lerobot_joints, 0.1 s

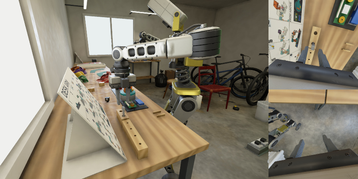R joints 90 86 -68 117 -80 109 -15, 330 -390 267, 0 0 -100, 74 -68 0, 64. L joints 97 99 -104 119 -95 84 -36, 300 439 122, 0 0 -100, -83 -55 0, 34. Torso joints 437. Base. Camera 145 938 352, 19 -93 -32, -98 -20 -1
{"right_j1.pos": 89.5, "right_j2.pos": 86.1, "right_j3.pos": -68.0, "right_j4.pos": 116.6, "right_j5.pos": -80.1, "right_j6.pos": 108.9, "right_j7.pos": -15.2, "right_grip.pos": 58, "left_j1.pos": 96.7, "left_j2.pos": 98.7, "left_j3.pos": -104.2, "left_j4.pos": 118.8, "left_j5.pos": -94.7, "left_j6.pos": 83.7, "left_j7.pos": -36.1, "left_grip.pos": 31, "t1.pos": 437.0, "forward.pos": 0.0, "left.pos": 0.0, "turn_left.pos": 0.0}

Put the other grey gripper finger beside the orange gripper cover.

{"right_j1.pos": 89.5, "right_j2.pos": 86.0, "right_j3.pos": -68.0, "right_j4.pos": 116.6, "right_j5.pos": -80.1, "right_j6.pos": 108.9, "right_j7.pos": -15.2, "right_grip.pos": 58, "left_j1.pos": 95.6, "left_j2.pos": 98.2, "left_j3.pos": -105.1, "left_j4.pos": 118.3, "left_j5.pos": -95.4, "left_j6.pos": 81.9, "left_j7.pos": -35.9, "left_grip.pos": 31, "t1.pos": 437.0, "forward.pos": 0.0, "left.pos": 0.0, "turn_left.pos": 0.0}
